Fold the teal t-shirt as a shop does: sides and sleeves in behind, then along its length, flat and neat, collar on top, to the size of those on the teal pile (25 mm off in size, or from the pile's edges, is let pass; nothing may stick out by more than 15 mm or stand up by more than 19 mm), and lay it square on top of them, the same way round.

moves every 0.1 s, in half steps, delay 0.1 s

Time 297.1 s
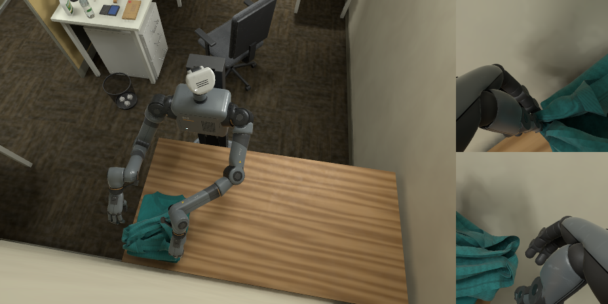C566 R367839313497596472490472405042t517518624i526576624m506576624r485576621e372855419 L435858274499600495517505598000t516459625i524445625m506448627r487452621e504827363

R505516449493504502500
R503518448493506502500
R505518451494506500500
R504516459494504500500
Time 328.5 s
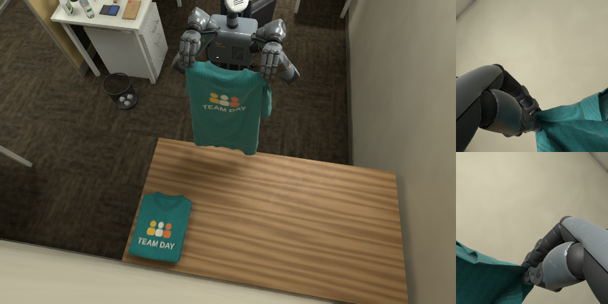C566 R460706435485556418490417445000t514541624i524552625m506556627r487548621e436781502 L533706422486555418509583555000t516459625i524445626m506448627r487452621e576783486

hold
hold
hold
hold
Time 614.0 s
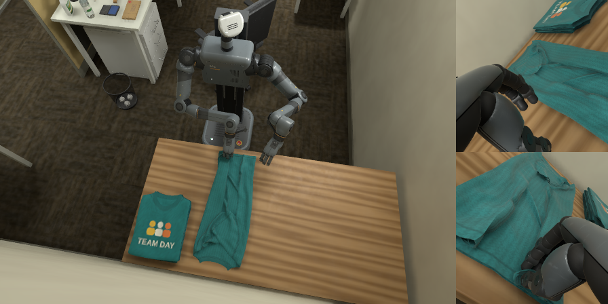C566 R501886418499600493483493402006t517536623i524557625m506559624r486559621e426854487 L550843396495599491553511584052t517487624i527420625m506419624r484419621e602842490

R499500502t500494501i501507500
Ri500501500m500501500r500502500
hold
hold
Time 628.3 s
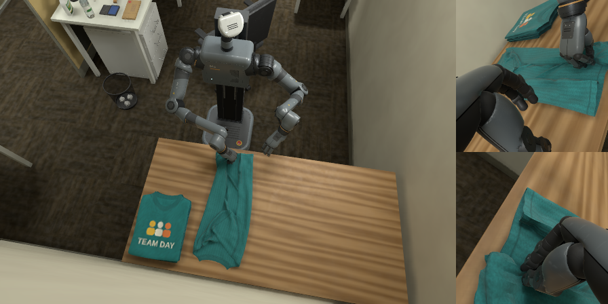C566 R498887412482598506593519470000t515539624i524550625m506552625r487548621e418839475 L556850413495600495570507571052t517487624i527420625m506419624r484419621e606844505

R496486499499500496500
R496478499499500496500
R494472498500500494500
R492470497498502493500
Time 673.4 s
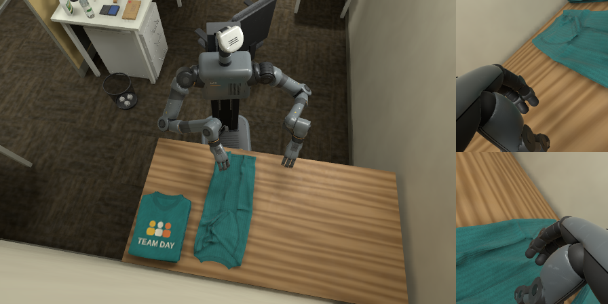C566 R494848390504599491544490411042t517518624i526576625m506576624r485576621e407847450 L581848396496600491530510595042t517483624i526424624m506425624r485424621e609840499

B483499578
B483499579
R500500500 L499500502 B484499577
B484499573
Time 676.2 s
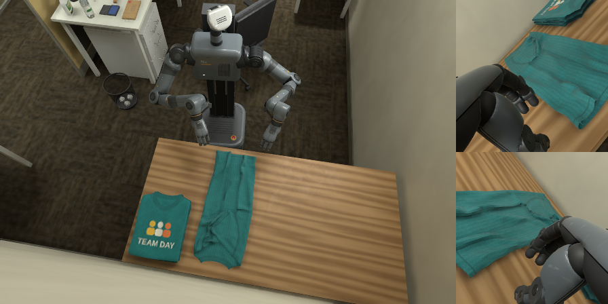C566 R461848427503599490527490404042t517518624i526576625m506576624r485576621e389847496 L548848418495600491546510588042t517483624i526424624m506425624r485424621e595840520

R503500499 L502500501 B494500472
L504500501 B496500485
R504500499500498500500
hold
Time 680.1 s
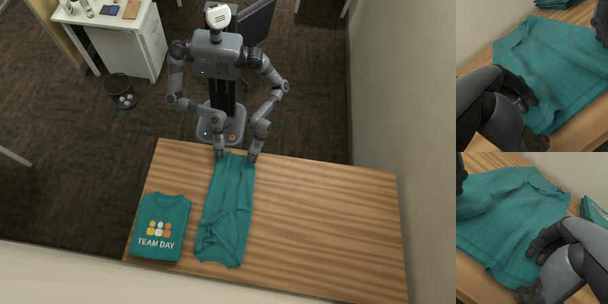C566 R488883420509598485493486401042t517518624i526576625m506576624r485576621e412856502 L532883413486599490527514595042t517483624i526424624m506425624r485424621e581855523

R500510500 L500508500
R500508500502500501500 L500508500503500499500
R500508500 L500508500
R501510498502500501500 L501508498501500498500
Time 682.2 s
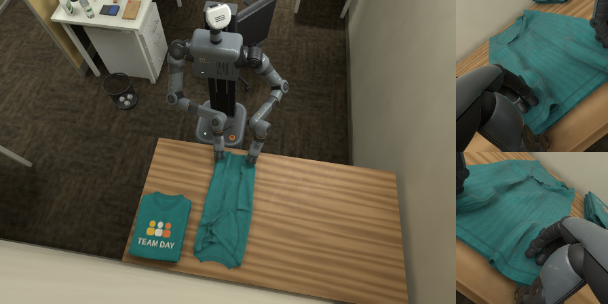C566 R488887420509599488493488401042t517518623i526576625m506576624r485576621e413857503 L532887413488599491527512595042t516483624i526424624m506425624r485424621e580855522

hold
hold
R501506498
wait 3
Lt501499500
Rt500499500
R498506499502500501500 L500506500503500499500
R499506497506500502500 L501508498505500498500
R499508497508500501500 L499508497505500498500
R499508497508500501500t500499501m500500501 L498508499508500496500
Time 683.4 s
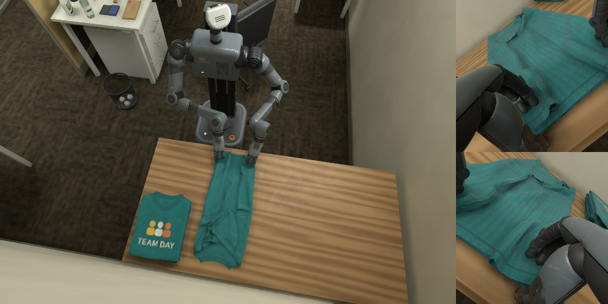C566 R488888420508599489494490401042t517518623i526576625m506576624r485576621e413856502 L532887413489599493528509596041t517482624i526424624m506425624r485424621e580855521

R500508500508502501500 L498510499508500496500
R500508500508502501500t500501500 L499510497508500496500
R498510499508500501500 L500510500508500496500i500500501m500499501
hold
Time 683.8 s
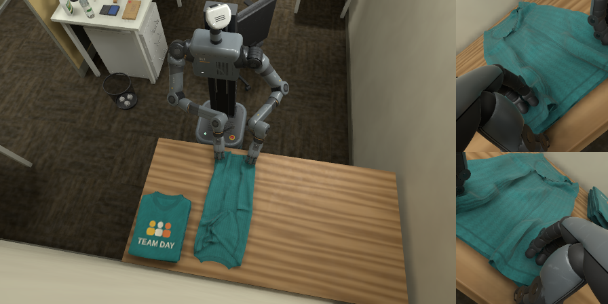C566 R488887420507600494493494400043t517517624i526576625m506576624r485576621e414856501 L532888413492600498528505596041t517482624i526425624m506425624r485424621e580854518

Rr500499499 Lt500501500
L500510500
Li500499500
Lm500499502
Rr500501501 Lm500498502
Rt500502500i500498500m500498501r500499501 Lt500498500i500503500m500501501r500503500
R499510502t500505500i500495500m500495500r500496500 L501510503t500495500i499506500m500505500r500505500
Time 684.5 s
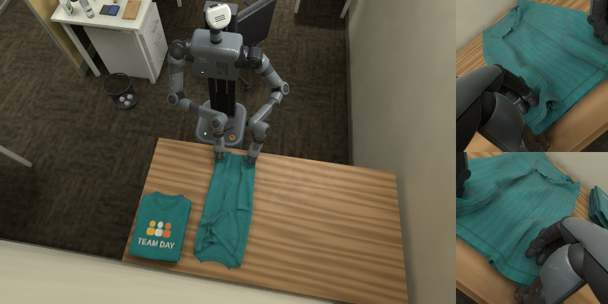C566 R488887420507600495494495400042t517518624i526576625m506576624r485576621e415856501 L532887413493600498528504596041t517482624i526425625m506425625r485424621e580854517

R499510504r500495500 L501510504r500505500
R498510506502502501500t500505500i500495500m500495500r500495500 L502510507502498501500t500496500i499506500m500505500r500506500
R500510506t500504500i500495500m500496500r500495500 L502510507t500496500i499507499m500504500r501506500
R500508506500500500500t500504500i500495500m500496501r500495500 L502510507502500501500t500496500i499507499m500504500r501506500
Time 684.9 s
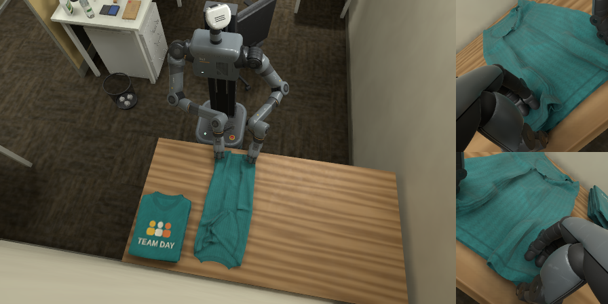C566 R488887421506600494493495400031t517523624i526570625m506572624r485570621e414856501 L532887414492600498527504596031t517477624i526431625m506430624r485431621e580854518

R500508506t500504500i500495500m500496501r500495500 L504510506500500500500t500496500i499506500m500504501r501506500
R500508506t500504500i500495500m500496501r500495500 L504510506t500496500i500505500m500504501r501506500
R502510507t500504500i500495500m500501500r500495500 L504510508t500496500i500505500m500504501r501506499
R502510505500500500500t500505500i499495500r500495500 L504510508502500501500t500495500i499506500m500504501r501506499
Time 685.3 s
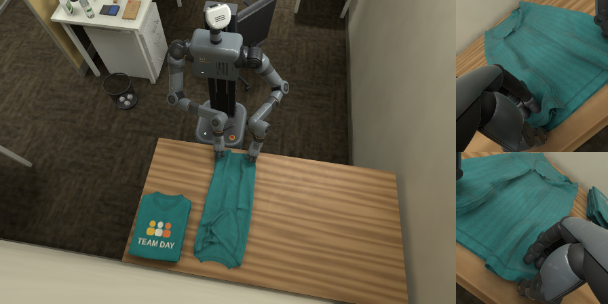C566 R488887422506600493493494400023t517528624i525564625m506569625r486564621e414856502 L532887415492600497527505596021t517473624i525437625m506435624r486437622e580855520

R501508504t500505500i499494500r500495500 L502510505499500502500t499495500i499506500m500505500r501506500
R500508506t500505500i499494500r500495500 L502512505t499495500i499507500m500505500r500505500
Rt500505500i499493500m500501501r500495500 L504512508t500494500i499508499m500505500r500505500
R501508504500502500500t500506499i499492499r500494500 L506510508502498501500t500494500i499509499m500505500r501506500
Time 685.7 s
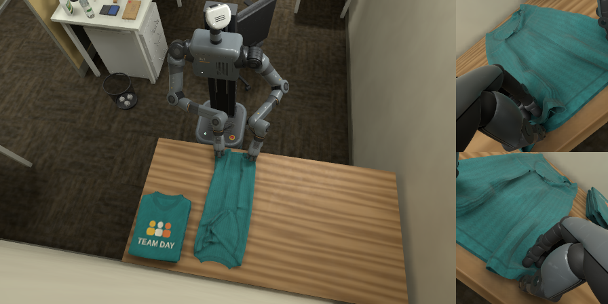C566 R488887423506600492493493400016t517533624i525560626m506571624r486558621e414857503 L532887415491599495528507596012t517469624i524442626m506439625r487444621e580855521

R500508506t500506500i499491499r501494500 Lt500493500i499509499m500505500r501506500
R500508506500500500500t500506499i499491498r501494499 L504512506500500500500t500493499m500500499r501506499
R500510506t500505500i499492498r501493499 L504512508500500500500t500493499i500504499
R500510506500500500500t500506499i500495498 L504510508t501485495i499509497m500505498
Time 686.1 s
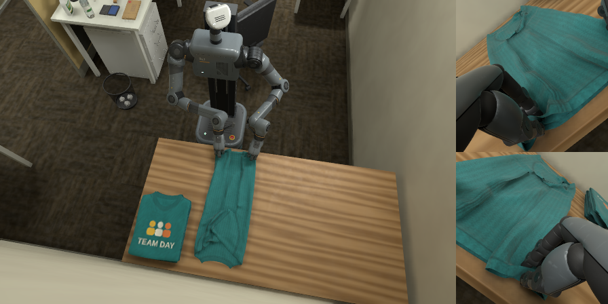C566 R488887423506599491493491401009t517537624i524554626m506571624r487553622e413857503 L532887416491599494527509596005t517465625i524447625m506441624r487450621e581855523

R501508504t501507498i499492498m500499500r500502499 L504510508t503474489i499517493m500509497
Rt502520492i499484494m500495499r500502499 L502510505500500500500t505465482i498523489m500511496r500501500
R499508502t504530485i498477490m500491497 Li498523489
Rt505533483i498475489m500491498
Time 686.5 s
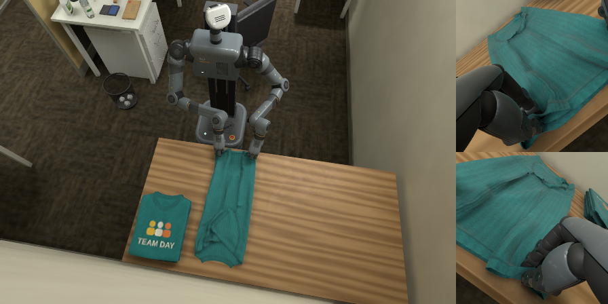C566 R488887424506599490493491401004t516540623i524554626m506568623r487554621e413858504 L533887417491599493527510596000t517462624i524447626m506444623r487452621e581855525

hold
Rm500496499 Li498524489m500509496
Rt508527486i498476489
hold
R500506500r500499500 Lt505466483
R499502502 L501506503
R501496503 L503500503
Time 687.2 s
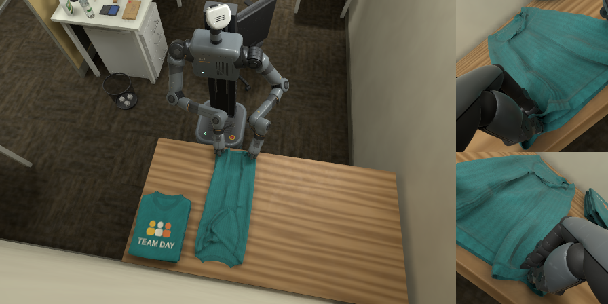C566 R488888424506599490493491401000t511546621i524552626m506564623r487554621e413858504 L533887417490599493527510596000t517462624i524447626m506445623r487452621e581855525

R499490502500500500500 L503494503502498501500
R501484504i498477489 L503488503
R501482504m500495498 L501482503
R501482503 L501480503
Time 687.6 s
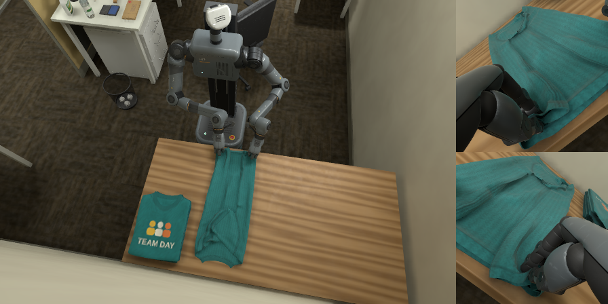C566 R488886425506599491493491401000t511547621i524551625m506564623r487553621e413858504 L533886418490599493526509596000t516462624i524447626m506445623r487452621e581854525

R499480502 L501482503
R499480504497500501500 L501482503
R499482504 L501482503
R499488502 L501486503
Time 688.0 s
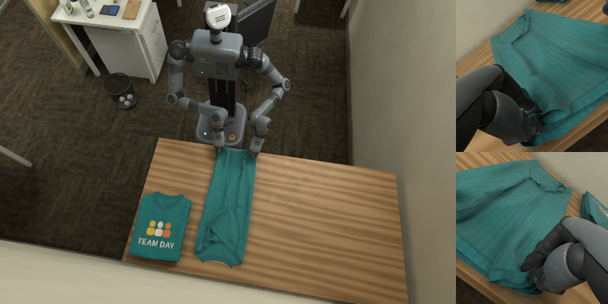C566 R488881425506599490493490401000t511547621i524551625m506564623r487553621e413857503 L533882418490599493526509596000t516462624i524447626m506445623r487452621e582854525

R500492500 L502492501
R502496501
L500498500
hold
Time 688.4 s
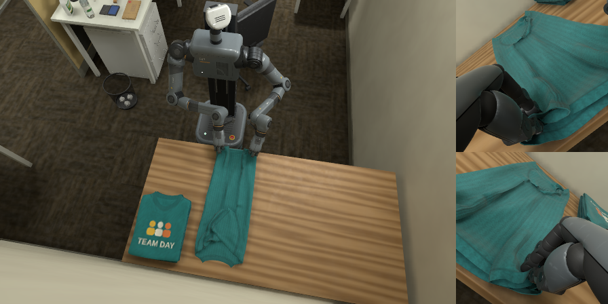C566 R488879426506599489493490401000t511547621i524551625m506564623r487553621e413857503 L534880418490599493526509596000t516462624i524447626m506445623r487452621e583853524

hold
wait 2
R499500502498502499500 L499500502498500499500
R500500506496502501500 L501500504496500501500
R501502509491500501500 L501500509491500501500
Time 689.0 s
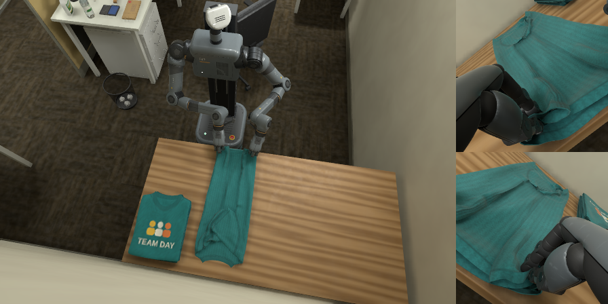C566 R488879426506599488492489401000t511547621i524551625m506564623r487553621e413857503 L533880419490599492526510596000t516462624i524447626m506445623r487452621e583853525

R500502513489500502500 L502500511487500502500
R502504518484500503500 L503502516482500502500
R503506520480500502500 L504504518480500503500
R503508520478500503500 L503506520479500505500
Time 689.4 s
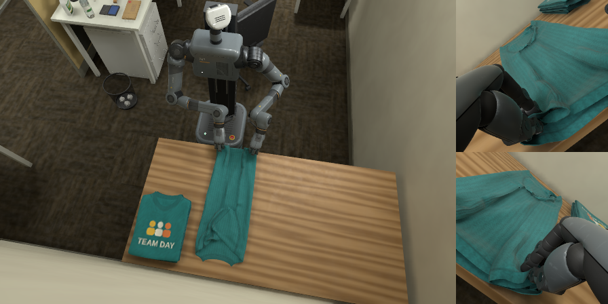C566 R488880429504598479493479403000t511547621i524551625m506564623r487553621e411858506 L534880421489598482526521594000t516462624i524447626m506445623r487452621e582854532

R502508520478500503500 L503506520479500505500
R502510520478498503500e483504513 L504508518477500505500
R502512518478498503500e483502511 L504510518477500505500
R502514518478500503500e487504512 L503514520477500505500
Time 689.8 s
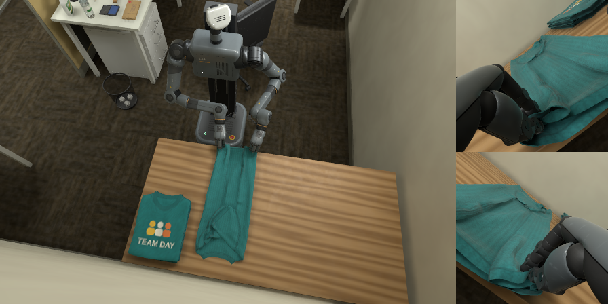C566 R489882432503593462494462408000t510547620i524551625m506564623r487553621e408860510 L535881424485593466526537589000t516462624i524447626m506445623r487452621e578855545

R502516518478500503500 L504514518479502505500
R502518518478500503500 L502516518479500505500
R503518516478500501500 L503518516478500507500
R503518516478500501500 L503520516478500507500
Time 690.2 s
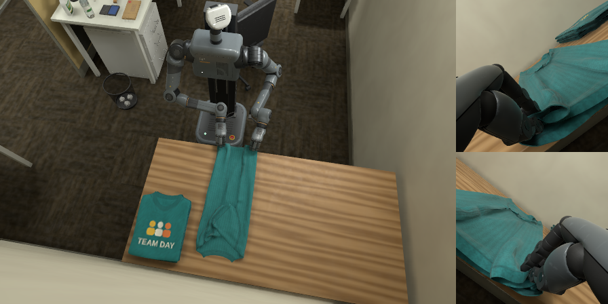C566 R489885436501585447495448415000t510547620i524551625m506564623r487553621e405861512 L535884428482585451524552582000t516462624i524447626m506445624r487452621e573856556

R502518513480500502500 L502518513478500507500
R501516509483500500500 L501516509483498507500
R500514506487500500500 L502512507488498504500
R501510504491500501500 L501508504490500503500m500509496
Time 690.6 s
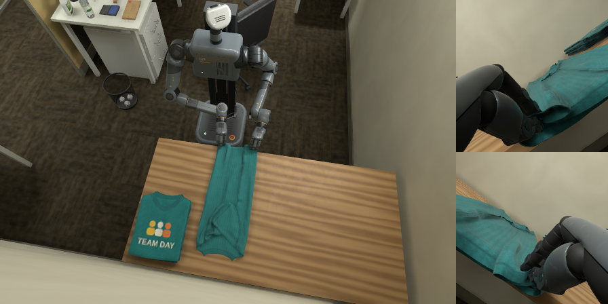C566 R490888438501577436495436423000t510548620i524551625m506564623r487553621e405862514 L535888430478577440521564574000t516462624i524447626m506445624r487452621e567856563

R501506504494500500500 L501506503
L501504503497500501500
R498502499
hold
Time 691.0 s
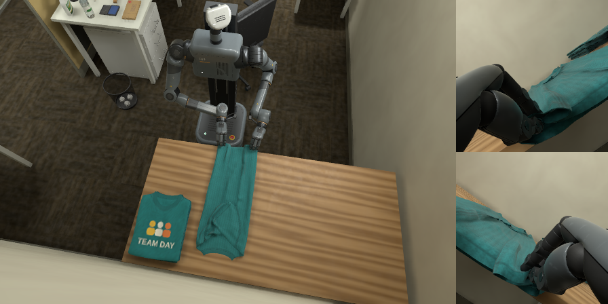C566 R490889439501574433495433426000t510548620i524551625m506564623r487553621e405862515 L536889431477574437520567571000t516462624i524447626m506444624r487452621e566856564

hold
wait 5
Rt508513494i499489495m500501500r499506501 Lt503478490i499513494m500501498r499493501
Rt507486503i501514502m500511502r499515501 Lt501505499i501490501m500487501r498479502
Rt504465503i503528501m500519502r498525500 Lt500527501i503473500m500475501r497470501
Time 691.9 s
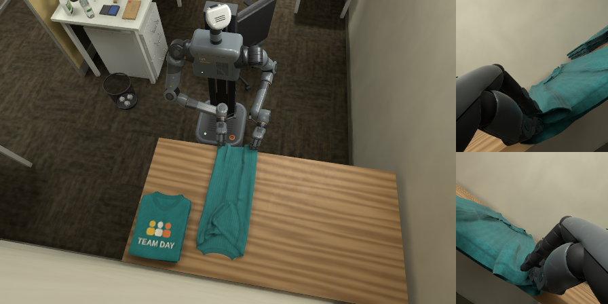C566 R490889438501574433495433426000t510548620i524551625m506565623r487557622e405862515 L536888431477574437520567571000t516461623i524446626m506443624r487448622e566856564

Rt504460503i503531500m500517501r498525499 Lt500534501i503471500m500477501r497471499
Rt503471500i502518498m500511500 Lt500526500i502482498m500484500
Rt502488500i501511499r499508499 L500500500t500510499i501491498m500492499
Rt502497500
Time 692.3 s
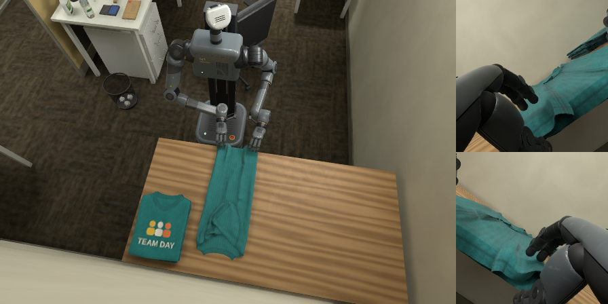C566 R490889438501574433495433426057t516509623i527580625m506584625r484584621e405862515 L536889431477574437520567571057t517491624i527419625m506417625r484416621e566856564

hold
hold
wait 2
R501500503497500501500 L501500503
R502500505 L501500504498500499500
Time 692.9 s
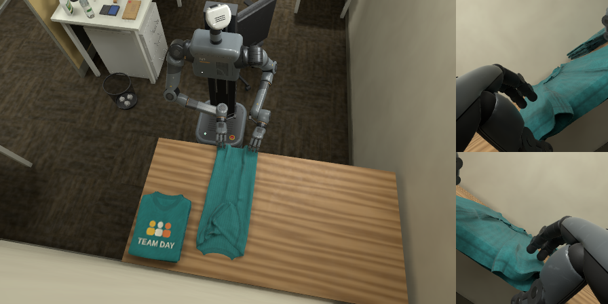C566 R490889438501574433495433426061t517508624i527585625m506585625r484585621e405862515 L536889431477574437520567571061t517492624i527415624m506415624r484415621e566856564

R502500507496502501500 L502500507496500501500
R502500507496502501500 L502500507495500502500
R502500507494500500500 L501500509495500502500
R503500510491500501500 L501500509493500502500
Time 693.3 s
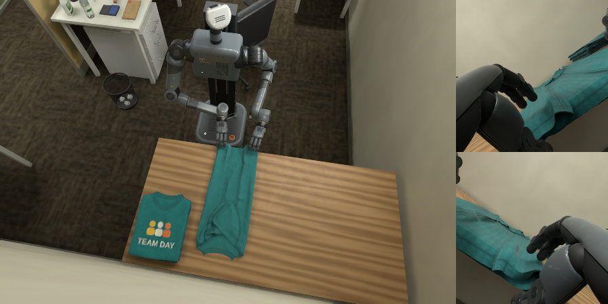C566 R490889440500572430495431428061t517508624i527585625m506585625r484585621e406863515 L536888432476572435520570569061t517492624i527415624m506414624r484415621e566855565

R502502511491500501500 L502502511491500501500
R502504513490500503500 L502504513489500502500
R503506516487500502500 L503506516486500504500
R503508516484500503500 L503508516486498504500
